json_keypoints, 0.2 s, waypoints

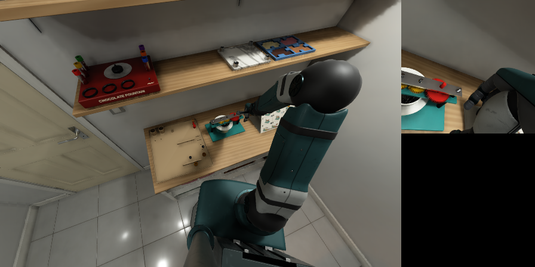R 580 -1 303, 0 0 -100, 100 -3 0, 23, tips 15 21 124, 15 73 125, 7 43 74. Base. Head 10 58. Camera 8 185 963, 52 9 -85, 17 -99 0
{"arm": {"points": [580.4, -0.4, 422.9, 558.6, -0.2, 303.0, 601.3, -1.4, 302.8], "thumb": [15.1, 20.6, 124.4], "index": [15.1, 73.4, 125.3], "middle": [6.5, 43.3, 73.8]}, "base": [0.0, 0.0, 0.000], "head": [0.170, 1.015]}

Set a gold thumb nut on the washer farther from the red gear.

{"arm": {"points": [576.1, 5.0, 418.7, 554.3, 5.0, 298.7, 597.1, 4.3, 298.6], "thumb": [15.0, 20.5, 124.4], "index": [15.1, 73.5, 125.3], "middle": [6.5, 43.3, 73.9]}, "head": [0.172, 1.015]}
